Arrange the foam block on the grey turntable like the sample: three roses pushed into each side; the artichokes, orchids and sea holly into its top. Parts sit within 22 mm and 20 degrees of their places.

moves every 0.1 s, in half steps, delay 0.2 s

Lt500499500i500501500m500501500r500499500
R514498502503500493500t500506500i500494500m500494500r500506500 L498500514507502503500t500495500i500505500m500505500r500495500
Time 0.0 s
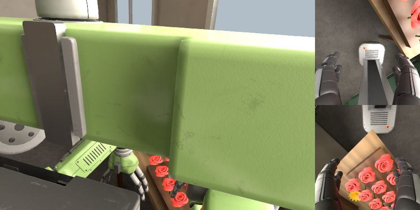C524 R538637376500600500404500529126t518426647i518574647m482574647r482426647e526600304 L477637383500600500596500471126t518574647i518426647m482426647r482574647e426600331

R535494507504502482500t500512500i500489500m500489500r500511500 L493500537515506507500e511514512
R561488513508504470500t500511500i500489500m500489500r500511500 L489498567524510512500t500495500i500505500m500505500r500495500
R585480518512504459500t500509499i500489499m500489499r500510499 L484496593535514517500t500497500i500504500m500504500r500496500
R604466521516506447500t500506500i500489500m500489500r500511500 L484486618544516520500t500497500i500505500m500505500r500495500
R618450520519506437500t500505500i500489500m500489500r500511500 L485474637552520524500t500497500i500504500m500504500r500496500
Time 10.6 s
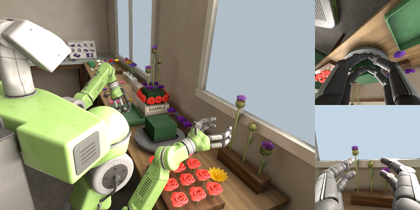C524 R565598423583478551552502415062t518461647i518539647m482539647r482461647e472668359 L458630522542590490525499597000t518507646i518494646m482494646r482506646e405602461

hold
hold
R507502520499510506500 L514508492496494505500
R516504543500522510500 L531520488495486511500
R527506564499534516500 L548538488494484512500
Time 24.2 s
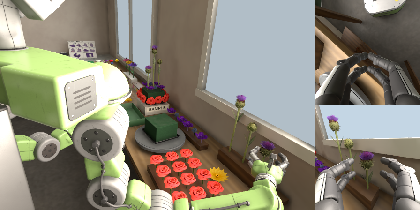C524 R611622410547500588588500453062t518461647i518539647m482539647r482461647e505635356 L454672472534593489419535547000t518507646i518494646m482494646r482507646e390625414

L486614491514494509500
L489600491513494508500
L493584493513496508500r500496499
L494560495509496506500
L496526498
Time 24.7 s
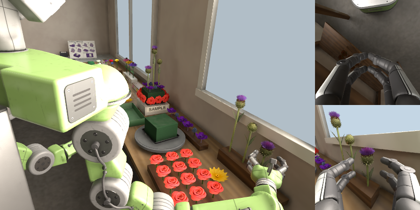C524 R610624410545500589589500455062t518461647i518539647m482539647r482461647e506635356 L450703470525597501413522545000t518507646i518494646m482494646r482507646e388634408

L499504498503500500500
Lt500497499
hold
hold
hold
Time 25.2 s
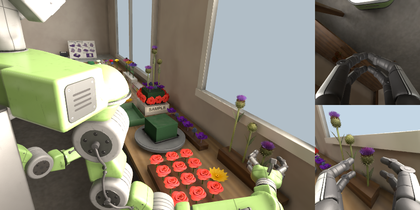C524 R610624410545500589589500455062t518461647i518539647m482539647r482461647e506635356 L450708470523597504412519545000t518507646i518494646m482494646r482507646e388635408

L498498501
hold
L498500501
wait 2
R505498514t500502500i500498500m500498500r500502500 L497498500
R512496531t500505500i500495500m500495500r500505500
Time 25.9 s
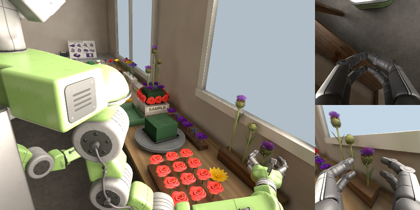C524 R610624410545500589589500455062t518461647i518539647m482539647r482461647e506635356 L450709470523597504412519545000t518507646i518494646m482494646r482507646e388635408

R517496544
R520498548t500505500i500495500m500495500r500505500
R519498543500502500500t500505500i500495500m500495500r500505500
R515496534t500505500i500495500m500495500r500505500 Lm500503499
R508496521t500505500i500495500m500495500r500505500
